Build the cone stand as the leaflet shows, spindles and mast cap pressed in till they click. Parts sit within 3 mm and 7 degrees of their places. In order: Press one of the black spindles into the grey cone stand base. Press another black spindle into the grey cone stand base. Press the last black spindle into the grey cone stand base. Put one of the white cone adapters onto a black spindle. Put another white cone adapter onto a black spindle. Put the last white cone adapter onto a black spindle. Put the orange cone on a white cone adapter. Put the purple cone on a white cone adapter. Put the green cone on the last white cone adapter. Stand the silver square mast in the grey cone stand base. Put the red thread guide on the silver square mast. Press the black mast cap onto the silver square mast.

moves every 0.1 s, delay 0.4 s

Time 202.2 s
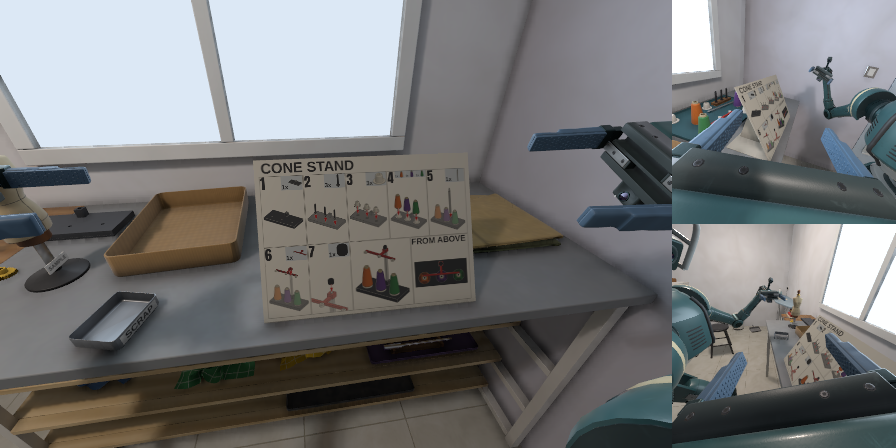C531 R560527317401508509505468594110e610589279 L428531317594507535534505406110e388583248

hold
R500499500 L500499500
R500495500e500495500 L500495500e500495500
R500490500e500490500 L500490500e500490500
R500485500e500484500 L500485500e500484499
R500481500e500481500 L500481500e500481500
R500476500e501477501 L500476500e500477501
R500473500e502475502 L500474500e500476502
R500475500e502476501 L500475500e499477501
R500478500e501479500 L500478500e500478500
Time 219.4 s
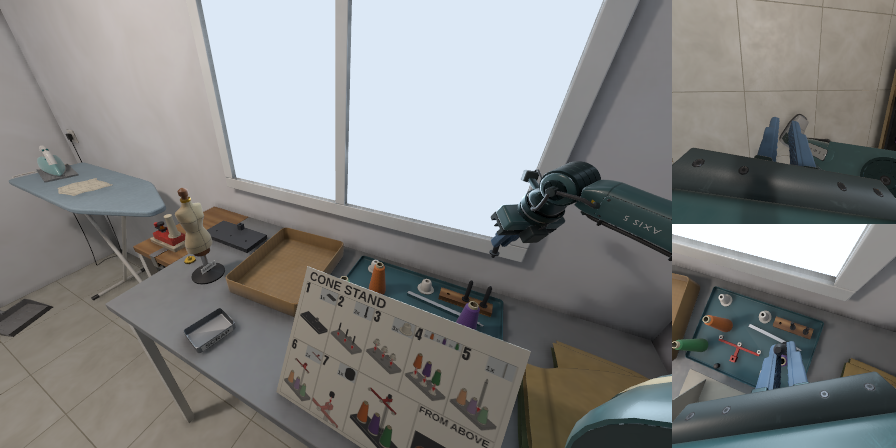C531 R597592379498588547600500505010e624550283 L415744208494597522566488574015e437618189

B524516519
B534523525
B541528531
B547532536
B552536540
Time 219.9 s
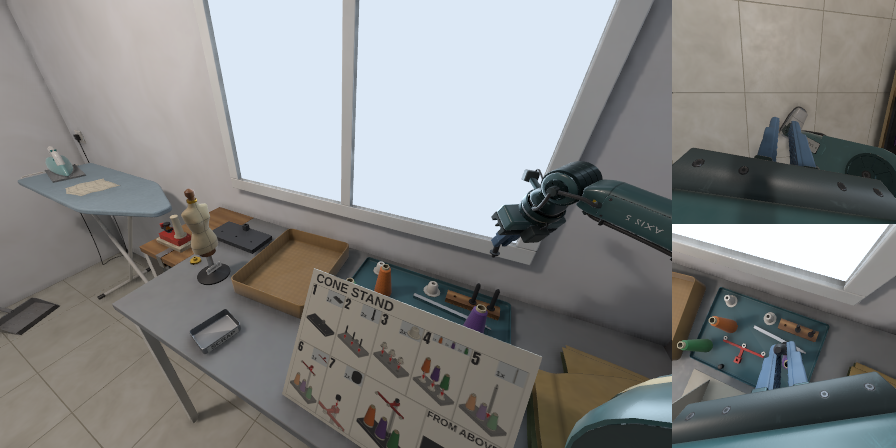C531 R597592379497588547600500506010e625549281 L414744208494597522566488574015e437618189

B554538541
B554538542
B552536540
B549533537
B543530533
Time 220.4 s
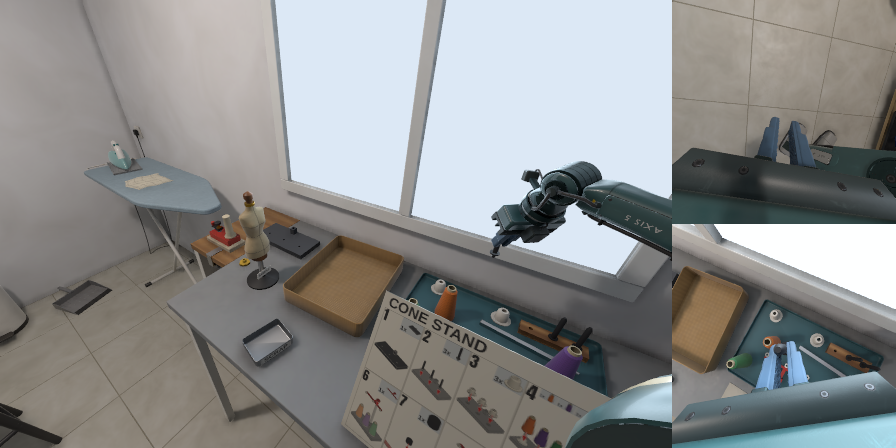C531 R597592379497588547600500506010e627549279 L415744208494597522566488574015e439618187

B536525528
B527518521
L500500499500500500500 B518511514
B508505507
B507502505
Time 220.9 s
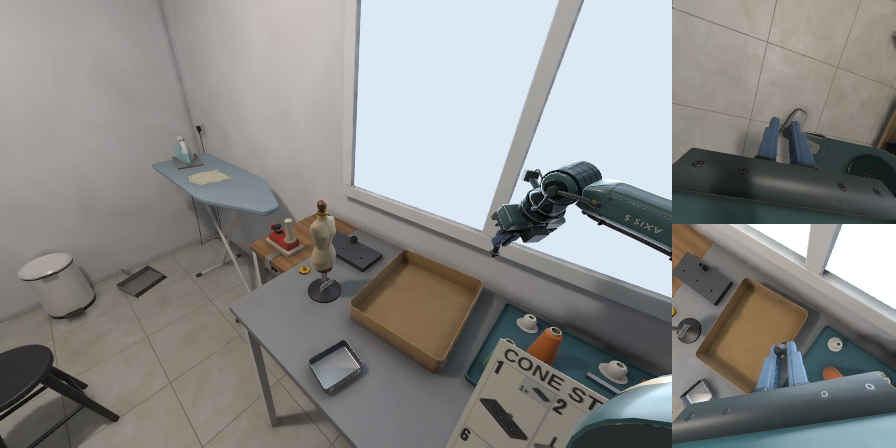C531 R597592379498588547600499506010e627549280 L415744207494597521566488574015e438618187

B514502509
L500500501 B528504517
B540507525
B550509532
L500500500 B557510537
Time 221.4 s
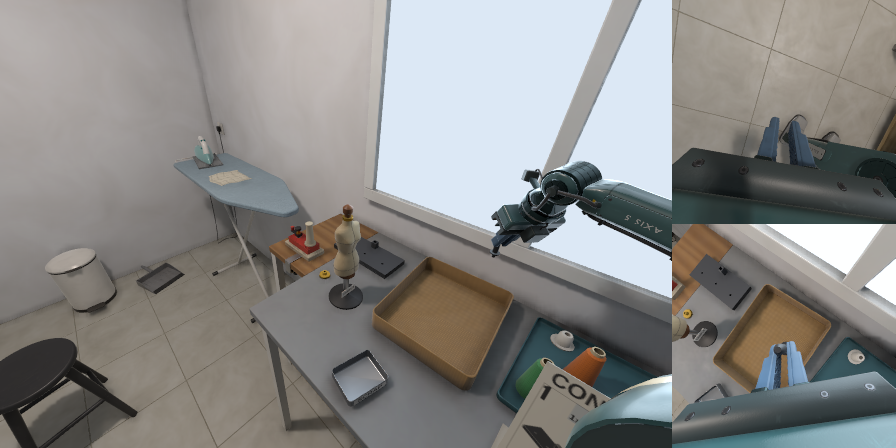C531 R597592379497588547600500506010e624550283 L414744208494597522566488574015e436618189

B563511540
B566512542
B565512542
B563512541
B559511538
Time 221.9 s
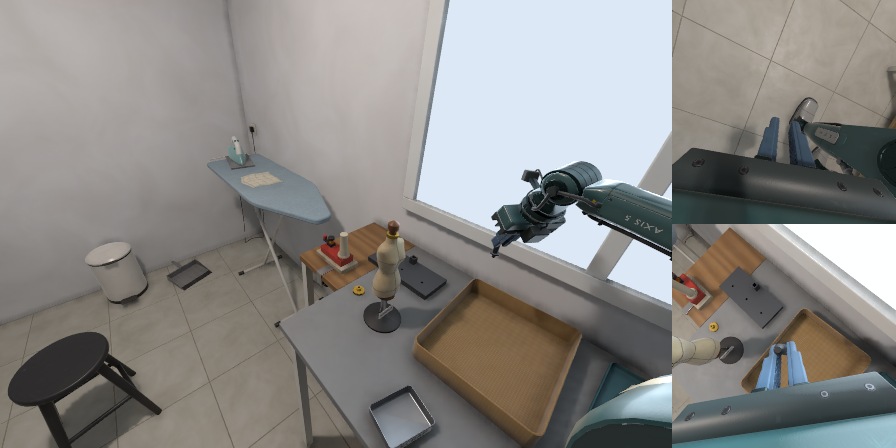C531 R597592379498588547600500506010e626549278 L415744208494597522566488574015e437618187

B553510534
B545508529
B534506522
B523503515
B510501507
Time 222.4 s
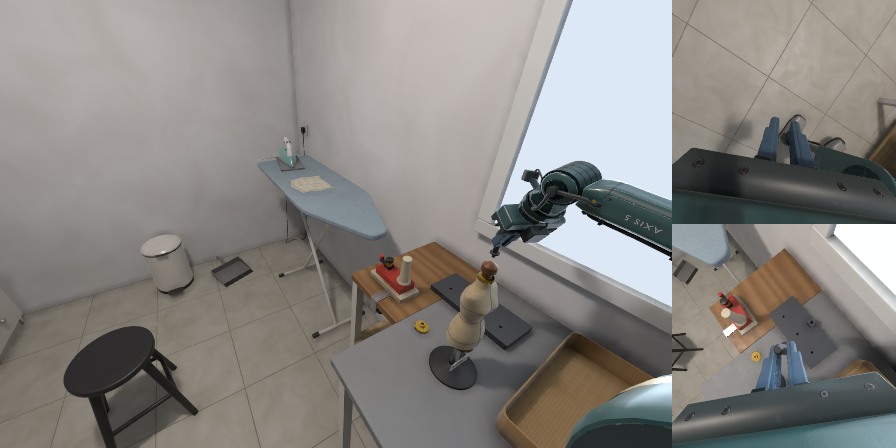C531 R597592379498588547600500506010e626549278 L415744208494598521566488574015e437618187

hold
hold
hold
hold
hold
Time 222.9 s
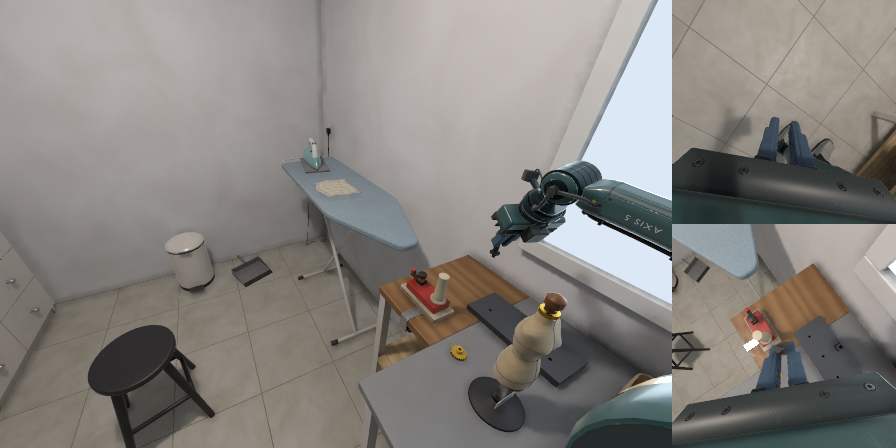C531 R597592379498588547600500506010e624549282 L415744207494598521566488574015e437618188

hold
R504508501500499500500
R509518504500498500500
R516530506500496500500
R521539508500495500500
